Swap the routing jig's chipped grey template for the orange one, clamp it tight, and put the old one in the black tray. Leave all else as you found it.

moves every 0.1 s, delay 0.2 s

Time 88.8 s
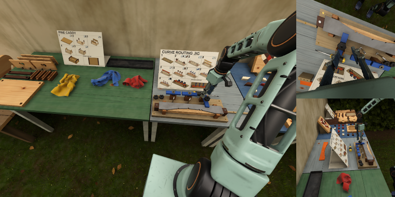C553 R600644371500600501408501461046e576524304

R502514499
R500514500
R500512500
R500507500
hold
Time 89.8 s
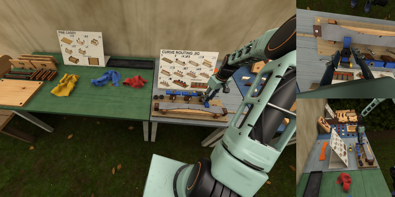C553 R603652370501600501405501470046e578527306

R500500500500451500500
R502500500500443500500e519505491
R502500500500441500500
R502500500500441500500
R502500500500441500500e519507491
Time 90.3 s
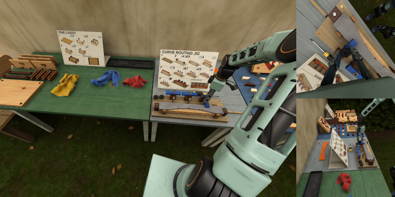C553 R602652370501600500466501406035e585529303

R502500500500441500500
R502500500500441500500
R502500501500441500500e519510491
R501500501500441500500
R501500501500441499500
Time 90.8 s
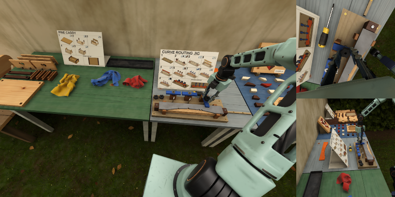C553 R602652370501600500561500421035e593532299

R501500501500441499500e518512492
R501500501500441500500
R501500501500442500500
R500500501500441499500
R500500501501441500500e515514493
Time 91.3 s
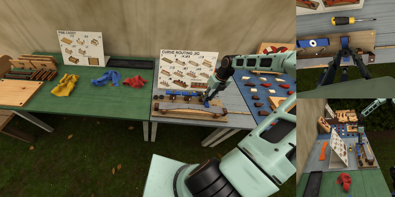C553 R602652369501600500598499520035e602538294

R500500501501442500500
R500500501501441500500e514515493
R500500501501441500500
R499500500501441500500e512515494
R499500500501442500500
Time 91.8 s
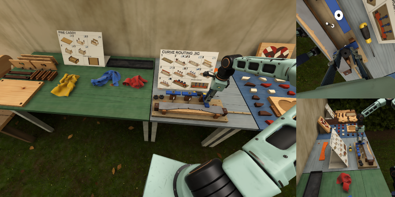C553 R602652370501600500513500599035e611547290

R499500500501442500500
R499500500501441500500e511516495
R499500500500446500500
R499500500500466501500
hold
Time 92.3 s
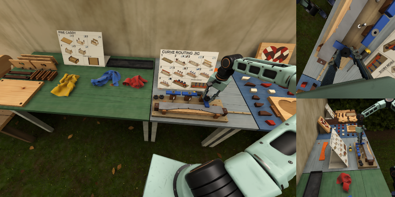C553 R602653370502600500418501557035e616554288

hold
hold
R500500499500506500511
R500500499500515500500
R500500500500533501500e497494500
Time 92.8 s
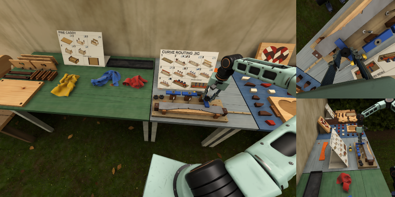C553 R602652370502600500414502552037e616554288

R500500500500550501500
R500500500500557500500e492487503
R500499500500559500500
R500500500500559500500e490486504
R500500500500559500500
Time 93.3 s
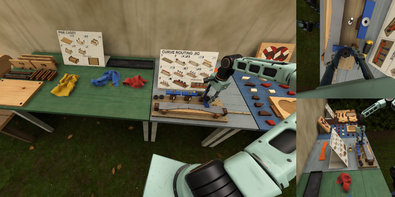C553 R602652369501600500486500599046e613549289

R500500500500558500500
R500499500500558500500e488487505
R500500500500559500500
R500500500500559500500
R500500500500558500500e486487506
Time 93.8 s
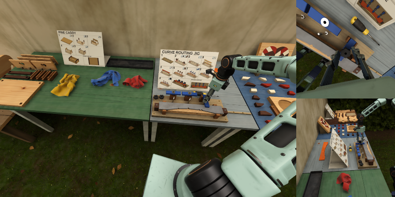C553 R602652370501600500583499555046e606541293

R500500500500558500500
R501500500500559501500
R500499501500558500500e485490507
R500500500500559500500
R500500499500558500500
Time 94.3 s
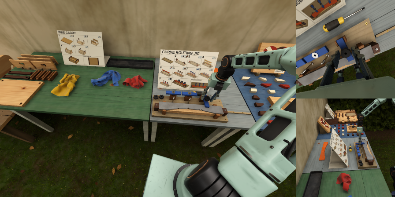C553 R602652370501600500591499459046e599535296

R500499500500558500500e484491507
R500500500500558500500
R501500500500559500500
R500500500500559500500e484494508
R500500500500558500500
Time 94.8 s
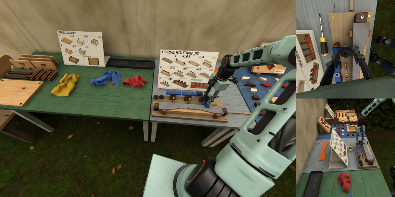C553 R602652370501600500492500400046e588530301

R500500500500558500500
R500500500500558500500
R500500500500554500500e485497507
R500499500500533500500
hold
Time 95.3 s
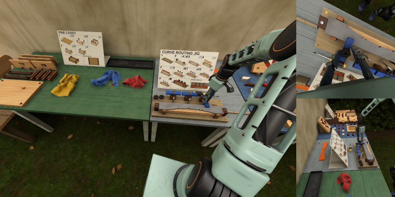C553 R602652370500600500412501453046e580528305

R500500500500501499500
hold
hold
R500500500500494500478
R500500500500484500500
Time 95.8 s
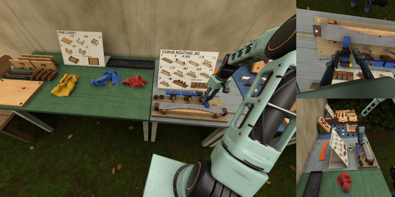C553 R602652370501600501404501471046e577527306

R500501500500467500500
R500500500499450500500e517504492
R500500500500443500500
R501500500500442500500
R501500500500441500500
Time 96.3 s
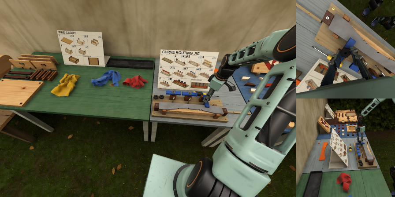C553 R602652370501600500446501416035e583528303

R501500500500442500500e520508491
R501500500500442500500
R501500500500441500500
R501500500500442500500
R501500501499442500500e519512493
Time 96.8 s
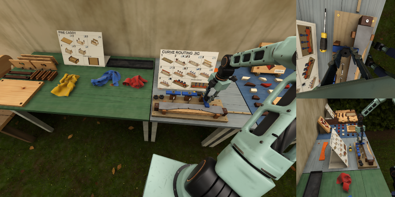C553 R602652370501600501552500415035e593531298

R501501501499441500500
R500501501500441500500
R500501501500441500500
R500501501500441500500e516513492
R500501501501441500500
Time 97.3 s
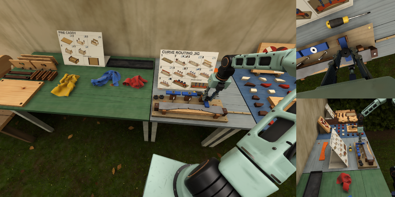C553 R602652370501600500600499509035e602538295

R500501501501442500500e515514492
R499501501500442500500
R499500501500441500500e514516494
R499500501501441500500
R499500500501441500500
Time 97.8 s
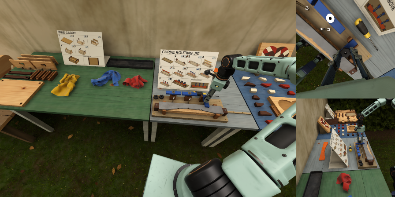C553 R602652369501600500535500594035e610545291

R499500500500441500500e511515495
R499501500500442500500
R499500500500441500500
R499500500500446500500e509515496
R499500500500466500500
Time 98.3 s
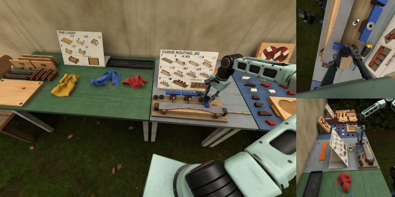C553 R602652370502600500440501580035e614552289

hold
R499501499500498501500
hold
hold
R499501499500507500511
R499501499500516500500
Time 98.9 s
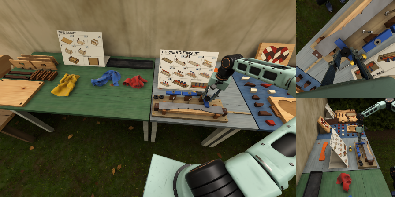C553 R602652370501600500412501548035e617556288

R500500500500533501500
R500499501500550501500
R500500500500557500500e492487503
R500500500500558500500
R501500500500558500500
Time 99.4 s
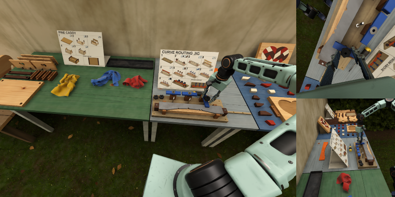C553 R602652370501600500445501584046e614552289

R500499500500559500500e489486505
R500500500500559500500
R500500500500558500500
R500500500500559500500e487487506
R500500500500559500500
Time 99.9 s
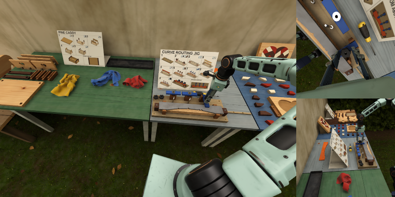C553 R602652370501600500560499580046e607542292

R501500500500559500500
R500499500500558500500e486488506
R499499500500558500500
R500500500500558500500
R500500500500558500500e485490507
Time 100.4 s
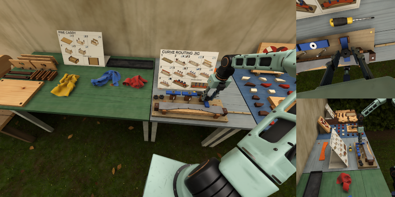C553 R602652370502600500598498480046e599535296

R500500500500558500500
R501500500500559500500
R500500501501559500500e484492507
R500500500501558500500
R500500499500557500500
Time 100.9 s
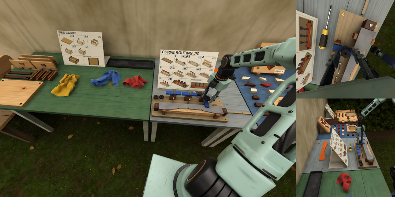C553 R602652370501600500525500403046e590531300

R499500500500559500500e483495508
R500499500500559500500
R501500499500558500500
R500500500500554500500
R499500501500534500500
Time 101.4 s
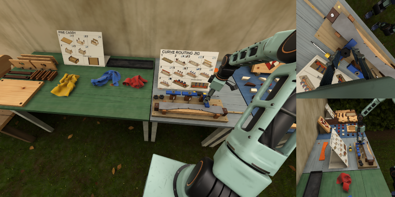C553 R602651370501600500424501435046e580527305

hold
hold
hold
R500500499500494500478e506500498
R500500499500485500500
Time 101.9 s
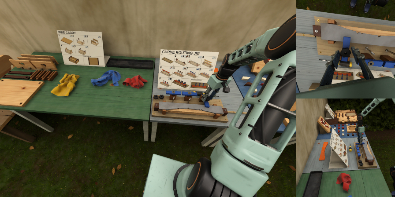C553 R602651370501600501404501471046e577527306

R500500500500467500500
R500500500500449500500
R500500500500442500500e518505491
R500500500500442500500
R500500500500442500500
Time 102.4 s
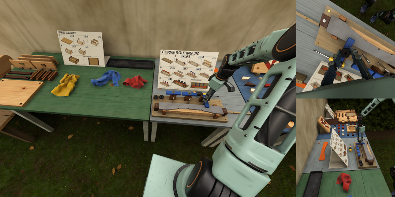C553 R602652370501600500429501430035e582528304

R500500500500441500500e518507491
R500500500500441500500
R500500500500441500500
R500500500500442500500e518510492
R500501500500441500500
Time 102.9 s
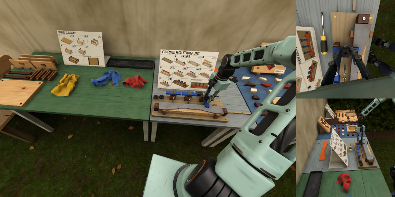C553 R602652370501600500542500409034e593532298

R500501500500441500500
R500501500500442500500e517512493
R500501500500442500500
R500501500500441500500e516514493
R500501500500441499500
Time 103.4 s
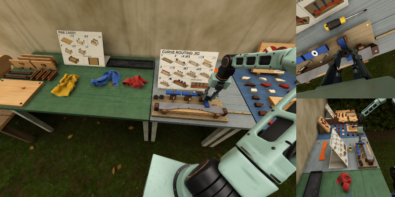C553 R602652370501600500599499487034e601536295

R500501500500442500500e515514493
R500501500500442500500
R500500500501441500500e513515494
R500500500501441500500
R500500500500442500500e512516495
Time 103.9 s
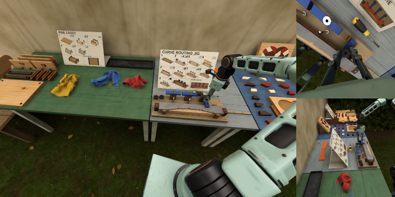C553 R602652370501600500555500584034e609544291

R500501500500442500500
R500501500501441500500
R500501500501441500500e509514495
R500500500500445500500
R500500500500466500500
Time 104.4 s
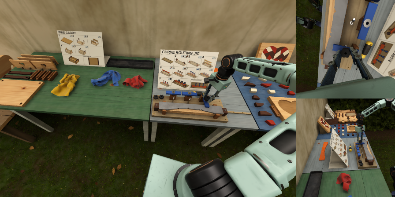C553 R602652369501600500439501580034e616553288

hold
R500501500500498500500
hold
hold
R500501500500506500512
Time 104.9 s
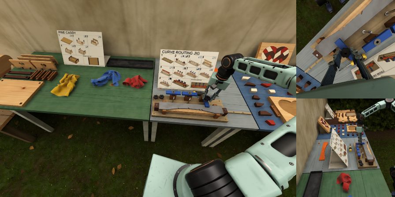C553 R602652370501600500413501549034e617555288

R500501500500516500500e500499499
R500500500501533500500
R500500500501550500500
R499500500500557500500e492487504
R499500501500558501500
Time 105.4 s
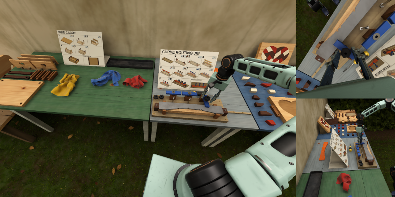C553 R602652369501600500428501570047e616553288

R500500500500559501500
R500499500500558500500e489486505
R500499500500559500500
R500500500500559500500
R500500500500558500500e487487507
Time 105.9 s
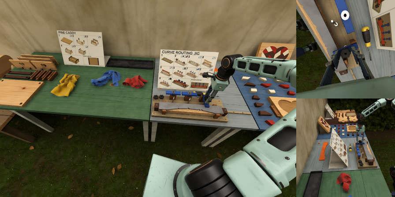C553 R602652370501600501541499591046e609544291

R500500500500558501500
R501500500500559501500
R500499500500558500500e486489507
R499499500500558500500
R500500500500559500500
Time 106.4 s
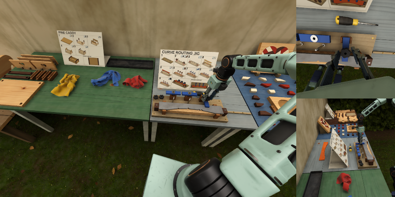C553 R602652370501600501599499514047e603538294

R500500500500558500500
R500500500500558500500e485491507
R500500500500558500500
R500500500500559500500
R500500500500558500500e484493507
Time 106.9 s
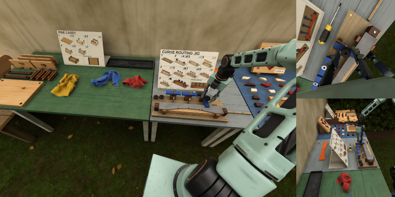C553 R602652370501600500546499411046e592531299

R500500500500559500500
R500500500500558500500
R500499501500558500500e484494507
R500500500500558500500
R501500499500555500500
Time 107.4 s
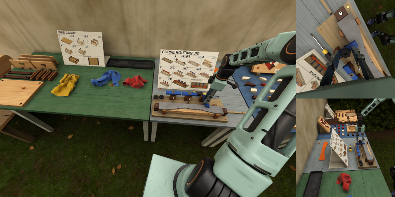C553 R602651370501600500449500414046e584528303

R499500500500533500500
R500499500500511499500
R501500500
R500500500500500500500
hold
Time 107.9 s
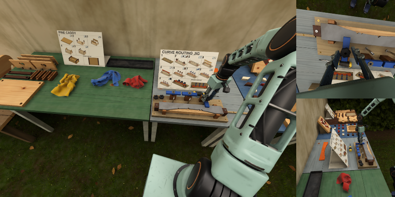C553 R602651370501600500404501471047e578527306

R500500500500499500478
R500500500500493500500
R500500500500485500500
R500500500500467500500e513503493
R500500500500450500500
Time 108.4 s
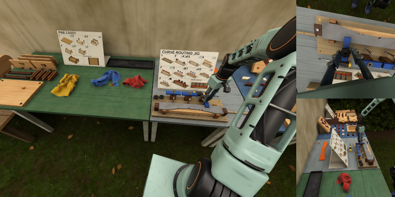C553 R602651370501600500408501461036e579527305

R500500500500443500500
R500500500500442500500
R500500500500441500500e520506491
R500500500500441500500
R500500500500442501500
